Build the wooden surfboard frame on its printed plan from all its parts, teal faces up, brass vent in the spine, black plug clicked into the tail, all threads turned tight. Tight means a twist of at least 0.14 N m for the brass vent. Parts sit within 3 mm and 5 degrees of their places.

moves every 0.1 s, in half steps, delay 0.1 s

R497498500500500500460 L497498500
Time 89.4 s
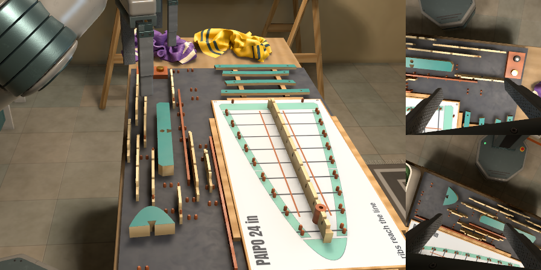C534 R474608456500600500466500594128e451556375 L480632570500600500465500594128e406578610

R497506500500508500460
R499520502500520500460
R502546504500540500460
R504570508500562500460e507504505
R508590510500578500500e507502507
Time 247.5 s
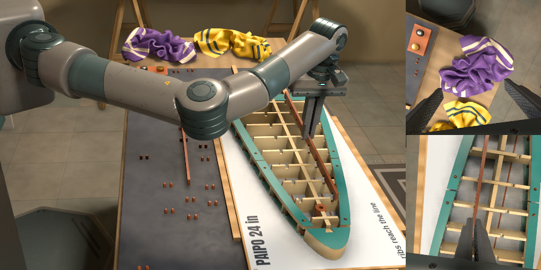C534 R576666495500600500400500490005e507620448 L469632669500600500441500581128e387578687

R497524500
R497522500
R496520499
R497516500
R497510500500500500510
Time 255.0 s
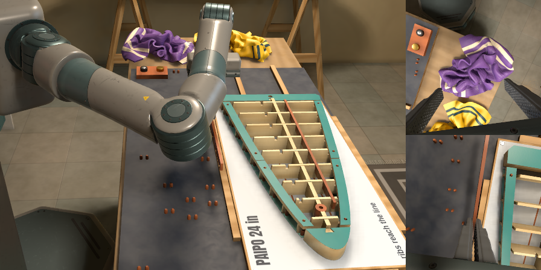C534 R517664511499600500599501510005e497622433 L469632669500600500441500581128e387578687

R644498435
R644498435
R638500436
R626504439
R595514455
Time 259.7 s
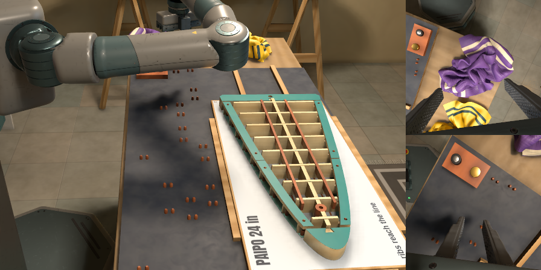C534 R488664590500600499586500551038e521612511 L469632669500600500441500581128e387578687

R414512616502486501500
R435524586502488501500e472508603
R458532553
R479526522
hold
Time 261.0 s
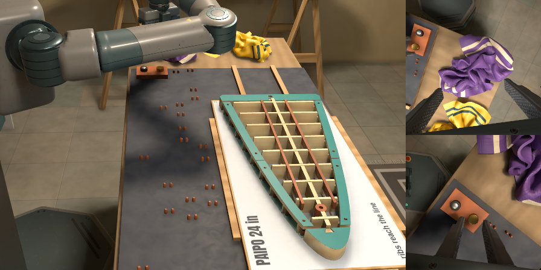C534 R473669610500600500581500558038e515614538 L469632669500600500441500581128e387578687

hold
R500498497
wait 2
R501508498
R501520498500500497500
R502534497
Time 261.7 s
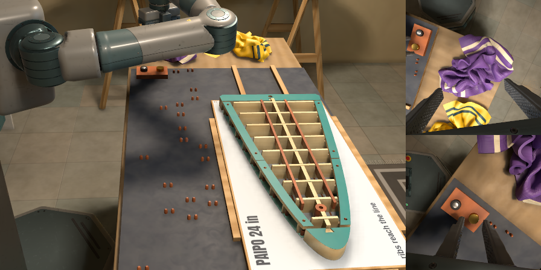C534 R473669610500600500581500558038e515614537 L469632669500600500441500581128e387578687

R500542497
R500542497
R500536497
R500524497
hold
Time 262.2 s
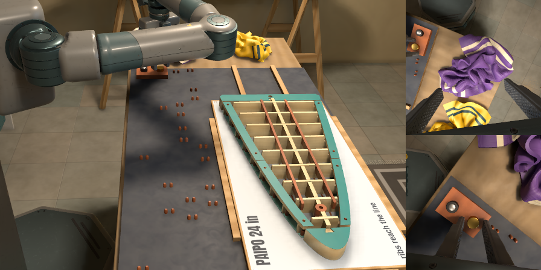C534 R473678610501600499581500558038e515619537 L469632669500600500441500581128e387578687

hold
R498498499502500501462
hold
hold
hold
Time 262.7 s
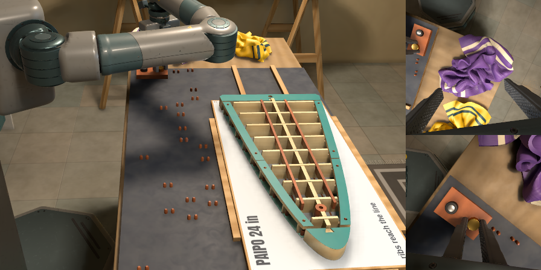C534 R473679609500600500581500558024e516620537 L469632669500600500441500581128e387578687

hold
hold
R500484497
R501466498498498499500
R501438498
R503420492
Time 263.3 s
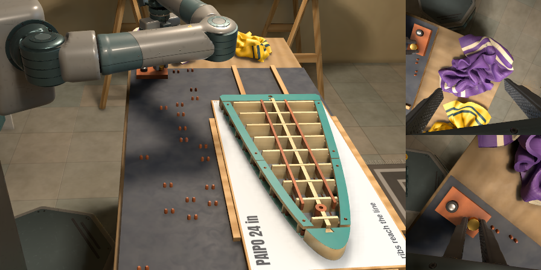C534 R474676609500600500581500558024e516619537 L469632669500600500441500581128e387578687

R520418461500498500500
R542430422500494500500
R562456387500490500500e529482379
R572478367500488500500e526472348
R574492359499488502500e519480337
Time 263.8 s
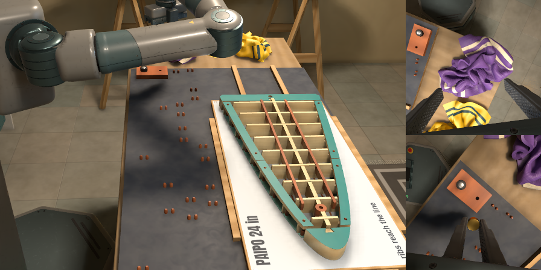C534 R481663597501600500579499562024e518611526 L469632669500600500441500581128e386578687

R576498358497490500500e511496334
R576498358497490500500e502512333
R577498359498488499500e492518338
R577498359498488499500e482520338
R577498359498488499500e472520346
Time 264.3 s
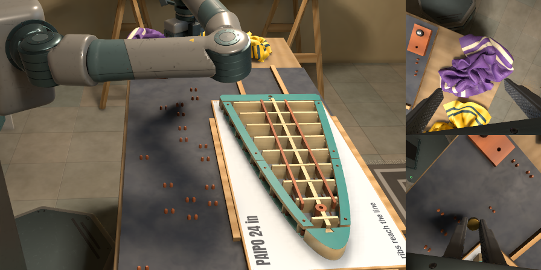C534 R497662568500600500573500568024e520610491 L469632669500600500441500581128e387578687

R577498359498488499500e463522351
R577498359498488499500e454518357
R576498360498488499500
R574498359498488499500
R574498359498488499500
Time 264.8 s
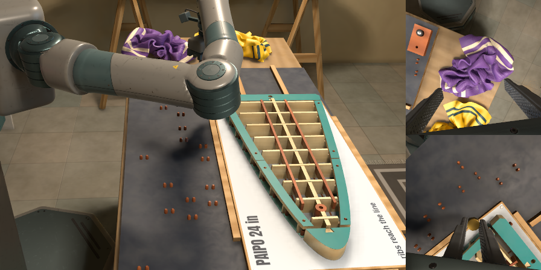C534 R514662538500600500567499574024e512614458 L469632669500600500441500581128e387578687

R574498359497490500500
R576498360498490499500
R576496360498488499500
R576496360498488499500
R576498360498488499500
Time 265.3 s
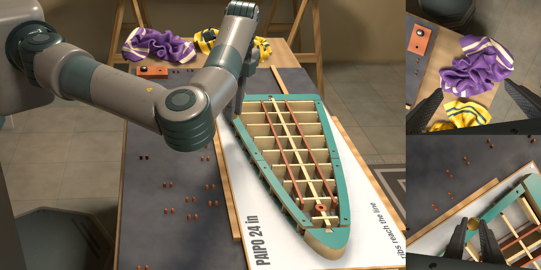C534 R530662509500600500560500580024e498618435 L469632669500600500441500581128e387578687

R576498360498488499500
R576498360498488499500
R576496360498488499500
R578496362498488499500
R578496362500488497500
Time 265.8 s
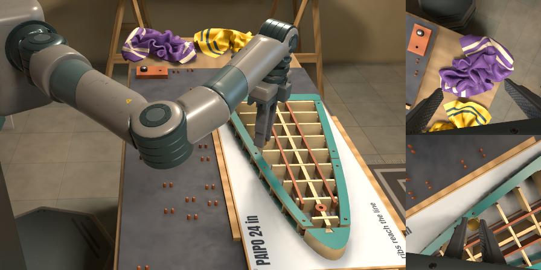C534 R547662479499600501553500585024e488620424 L469632669500600500441500581128e387578687

R578496362498490496500
R578498362497490498500
R578498362497488498500
R574498366497488498500
R569500377497490498500e528490530
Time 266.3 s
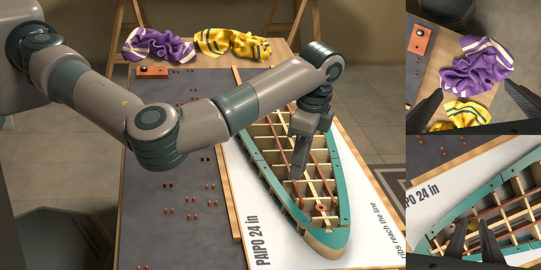C534 R563662450499600501546500589024e486620422 L469632669500600500441500581128e387578687

R552508405497492498500e525492527
R536514438e523494523
R519514467e512498514
hold
hold
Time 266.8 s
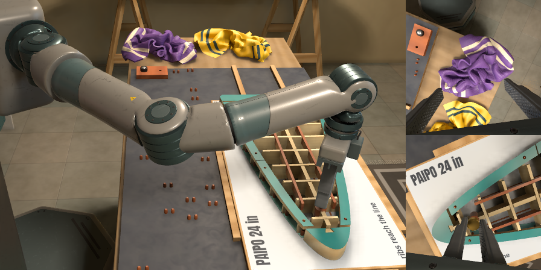C534 R572665433499600500542500591024e490619426 L469632669500600500441500581128e387578687

hold
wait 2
R498496503
R498494506
hold
hold
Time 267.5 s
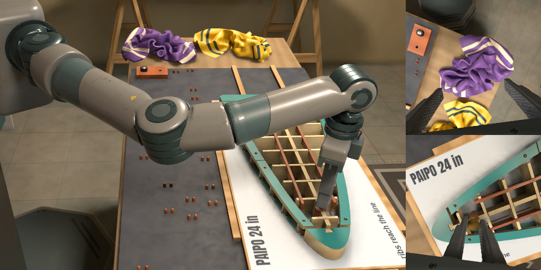C534 R573665433500600500542500591024e490618426 L469632669500600500441500581128e387578687

R496496502
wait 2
R497502500501498498500
R497506500
R496510499
R496512499
